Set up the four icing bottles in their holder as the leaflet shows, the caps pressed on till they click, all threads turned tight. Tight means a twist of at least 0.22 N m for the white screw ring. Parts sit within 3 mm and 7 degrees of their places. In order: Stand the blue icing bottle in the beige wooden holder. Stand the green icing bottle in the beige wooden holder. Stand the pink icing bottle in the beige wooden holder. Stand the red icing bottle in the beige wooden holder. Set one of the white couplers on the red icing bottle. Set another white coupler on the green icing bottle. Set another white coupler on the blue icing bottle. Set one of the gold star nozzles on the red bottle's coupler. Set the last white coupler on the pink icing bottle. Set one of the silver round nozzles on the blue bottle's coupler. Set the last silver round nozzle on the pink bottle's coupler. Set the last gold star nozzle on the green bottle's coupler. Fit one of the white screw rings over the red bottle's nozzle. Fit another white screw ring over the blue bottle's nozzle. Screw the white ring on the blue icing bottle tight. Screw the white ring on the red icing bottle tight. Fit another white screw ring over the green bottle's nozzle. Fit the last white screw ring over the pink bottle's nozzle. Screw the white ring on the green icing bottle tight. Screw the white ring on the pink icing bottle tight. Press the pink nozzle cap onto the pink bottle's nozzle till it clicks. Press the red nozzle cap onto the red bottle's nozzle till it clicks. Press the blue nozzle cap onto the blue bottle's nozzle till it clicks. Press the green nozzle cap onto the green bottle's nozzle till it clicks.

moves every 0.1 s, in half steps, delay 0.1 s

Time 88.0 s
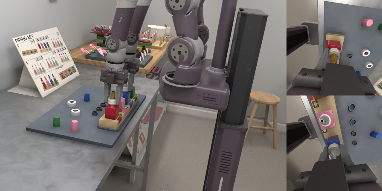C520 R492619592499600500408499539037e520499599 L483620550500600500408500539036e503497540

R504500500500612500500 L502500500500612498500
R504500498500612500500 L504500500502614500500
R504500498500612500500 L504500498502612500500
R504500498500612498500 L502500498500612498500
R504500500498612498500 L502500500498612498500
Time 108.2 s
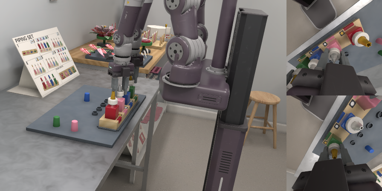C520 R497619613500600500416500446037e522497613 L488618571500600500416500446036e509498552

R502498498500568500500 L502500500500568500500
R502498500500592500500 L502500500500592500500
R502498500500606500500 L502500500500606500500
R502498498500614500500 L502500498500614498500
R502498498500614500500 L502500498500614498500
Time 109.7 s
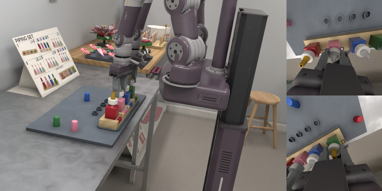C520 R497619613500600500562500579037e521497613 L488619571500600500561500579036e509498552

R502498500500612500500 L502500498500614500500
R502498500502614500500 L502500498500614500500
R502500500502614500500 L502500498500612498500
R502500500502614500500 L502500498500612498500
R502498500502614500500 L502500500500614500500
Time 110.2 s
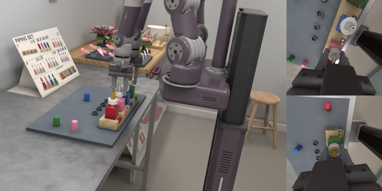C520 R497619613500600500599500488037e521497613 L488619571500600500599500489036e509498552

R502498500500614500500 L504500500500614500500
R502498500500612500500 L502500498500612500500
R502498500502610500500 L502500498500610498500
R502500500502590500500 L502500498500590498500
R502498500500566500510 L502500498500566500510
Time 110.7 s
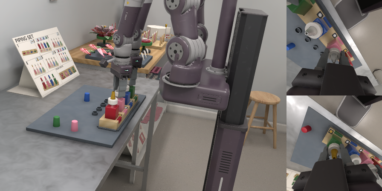C520 R497619613500600500543500410037e521497613 L488619571500600500544500410036e509498552

R502498500500538500509 L502500498500538500500
R502498500500510500500 L502498500500512500500
R502500498500470500500 L502498500500472500500
R502498498500436500500 L502498500500434500500
R502498500500410500500 L502500500500408500500
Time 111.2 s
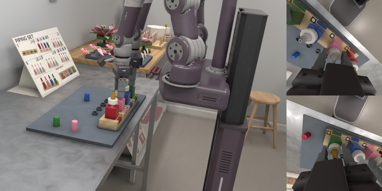C520 R497619613500600499535499406046e521497613 L488619571500600500535500406046e509498552

R502498500500394500500 L502498498498394500500
R502500500500388500500 L502498498498388500500
R502498498500388502500 L502498500500388500500
R502498498500388502500 L502500500500388502500
R502498498500388500500 L502498498498388502500
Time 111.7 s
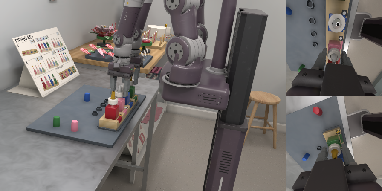C520 R497619613500600500597500476046e521497613 L488619571500600500597500477046e509498552

R502500500500386498500 L502498498500386500500
R502500500500386500500 L502498500500386500500
R502498498500388500500 L502500500500388500500
R502498498500386500500 L502498500500388500500
R502498500500388500500 L502498498500388500500
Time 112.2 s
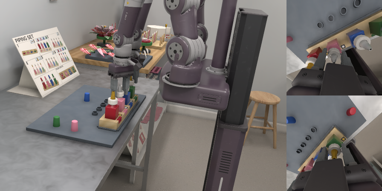C520 R497619613500600500571500571046e521497613 L488619571500600500570500571046e509498552

R502498500500388500500 L502498498500386500500
R502498498500386500500 L502500498498386500500
R502498498500388500500 L502500500498388500500
R502498500500388500500 L500498500500388502500
R502498500500388500500 L500498500500388502500
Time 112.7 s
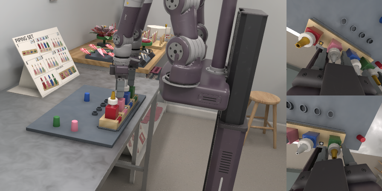C520 R497619613500600500476500597046e521497613 L488619571500600500475500597046e508498553

R502500498500388500500 L502498498500388500500
R502500498500388500500 L502498498500388500500
R500498500500386500500 L502498498500386500500
R500498500500386500500 L502498500500386502500
R502498500500386500500 L502500500498388502500
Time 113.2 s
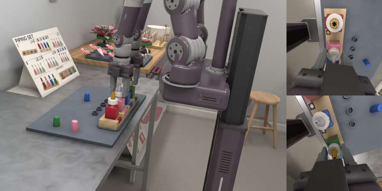C520 R497619613500600500404500529046e521497613 L488619571500600500404500528046e508498552

R502498498500392500500 L502500500500392500500
R502498498500412500500 L502498498500412500500
R502500498500436500486 L502498498500436500485
R502500500500464500500 L502498498500464500500
R502498500500484502500 L502498500500484502500
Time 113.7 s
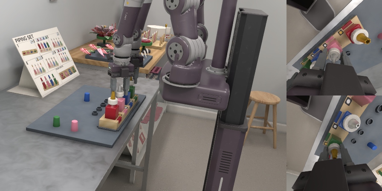C520 R497619613500600500412500453037e521497613 L488619571500600500412501452037e508498552

L502498500500496502500
R502498500500500500493
R500498500500500500504 L500498500500500500494
hold
hold
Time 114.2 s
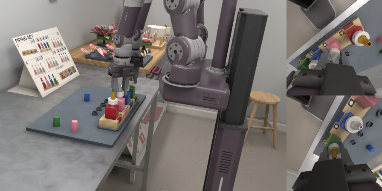C520 R497619613500600500414500449037e521497613 L488619571500600500414500449037e509498552

L502498498
hold
hold
R502498500500534500500 L502498500500532500500
R502500500500568500500 L502498500500568500500
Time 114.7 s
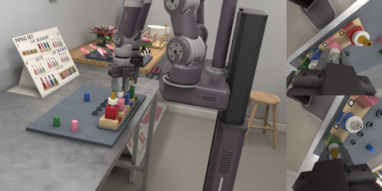C520 R497619613500600500412500452037e521497613 L488619571500600500413500451037e508498552

R502500498502592500500 L502500500500594500500
R502500498502606500500 L502500500500606500500
R502500500500612500500 L502500500502612500500
R502500500500612500500 L502500500502612498500
R502500500500612500500 L502500500500612498500
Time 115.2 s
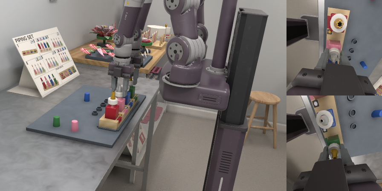C520 R497619613500600500408500539037e521497613 L488619571500600500408500538037e509498553

R500500500502612500500 L502500500500612500500
R500500500502612500500 L502500500502612500500
R502500500500614500500 L502500498502614498500
R502500500500612500500 L502500500500612498500
R502500500502614500500 L502500500500612500500
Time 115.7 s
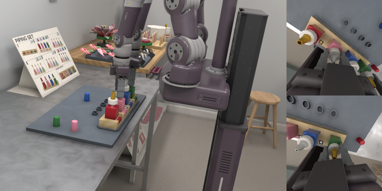C520 R497619613500600499486501599037e521497613 L488619571500600500485500599037e508498553

R502500500502614500500 L502500500500614500500
R502500500500614500500 L502500498502614498500
R502500500500614500500 L502500500500614498500
R502500500502614500500 L502500500500614498500
R502500500502612500500 L502500500500614498500
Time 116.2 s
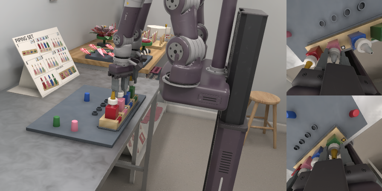C520 R497619613500600500578500563037e521497613 L488619571500600500577500564037e508499553

R502500500500612500500 L502500498502614498500
R502500502500614500500 L504500498502614500500
R502500500500614500500 L504500498500614500500
R502500500500612500500 L504500500500612498500
R502500500500614498500 L502500500498614498500
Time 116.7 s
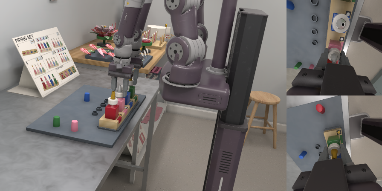C520 R497620613500600500594500466037e520497613 L488619571499600501594501467037e509499552

R502500500500614498500 L502500498500612498500
R502500500500610500500 L502500498500610498500
R502500500502590500500 L504500498500590500500
R502500500500566500510 L504500498500566500510
R502500500500536500509 L502500498498536500509
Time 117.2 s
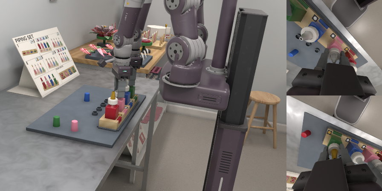C520 R497620613500600500530500405037e520497613 L488619571499600501531501405037e508499552

R502500500500510500500 L500500500498510500500
R502498498500472500500 L500498500500472500500
R502498498500436500500 L502498500500436500500
R502498498500408500500 L502498500500408500500
R502498500500394500500 L502498500500394500500
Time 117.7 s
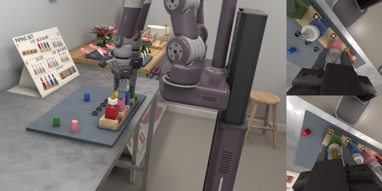C520 R497620613500600500549500413046e520497613 L488620571500600500550500413046e508499553

R500498500500390500500 L502498498500390500500
R500498500500388500500 L502498498500388500500
R502498498500388500500 L502498500498386500500
R502498498500388500500 L502498500498388500500
R502500498498386500500 L502500500500388502500
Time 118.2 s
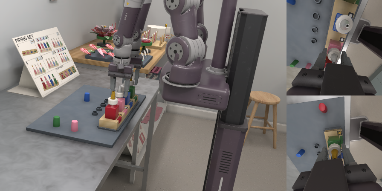C520 R497620613500600500600500495046e520497613 L488619571500600500600500496046e508499553

R502500500498388500500 L502500498500388502500
R502498500500388500500 L502498498500386500500
R502498500500388500500 L502498498500388500500
R502498498500388500500 L502498500500390500500
R502498498500388500500e506500500 L502498500500388500500
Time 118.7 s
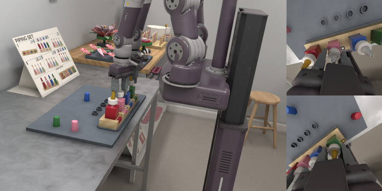C520 R497620613500600500556500583046e520497613 L488620571500600500555500583046e508499553

R502498498500388500500 L502498500500388500500e498498502
R502500500500388500500e504500500 L502500498500386500500
R502500500500388500500 L502500498500388500500e498498502
R502500500500386500500e504500500 L502500498498388500500
R502496498500388500500 L502496500498388500500
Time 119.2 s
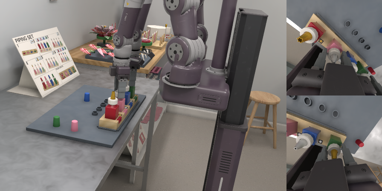C520 R497620613500600500458500591046e520497613 L488619571500600500457500590046e508499553

R502498498500388500500 L502500498500386500500
R502498500500388500500 L502498500500388502500
R502500500500388500500 L502498498500388502500
R502500500500388500500 L502498498500388500500
R502498498500392500500 L502500500500392500500
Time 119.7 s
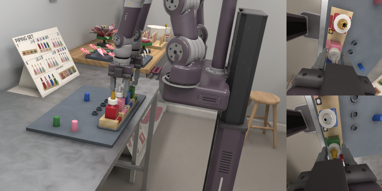C520 R497620613500600500401500511046e520497613 L488619571500600500400500510046e508499553

R502498498500412500500 L502500500498412500500
R502498500500434500485 L502498500498436502486
R502498500500462500500 L500498498500464502500
R502498498500484500500 L502498498500484500500
hold
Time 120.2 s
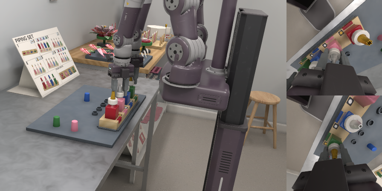C520 R497620613500600500412500452037e520497613 L488620571500600500413500452037e508499553

L502498500500498500494
hold
hold
hold
hold
R502498500500532500500 L502498498500534500500
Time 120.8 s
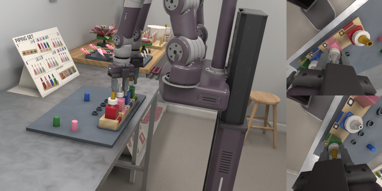C520 R497620613500600500413500452037e520497612 L488620571500600500413500450037e508499553

R502498500500568500500 L502498498502570500500
R502498498500592500500 L502498498502592500500
R502498498500606500500 L502498500500604500500
R502498498500612500500 L502498500500612500500
R500498500500610500500 L502498500502612498500
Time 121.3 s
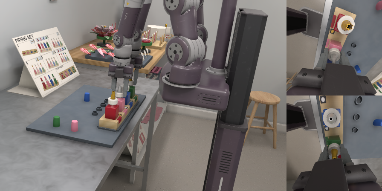C520 R497620613500600500402500521037e520497613 L488620571500600500402500520037e508499553

R500498500500610500500 L502498500502612498500
R500500500500614500500 L502498500502612500500
R500500500502614502500 L502498500500612500500
R500500500502612502500 L502498500500612498500
R502500498500610500500 L502498500500612498500
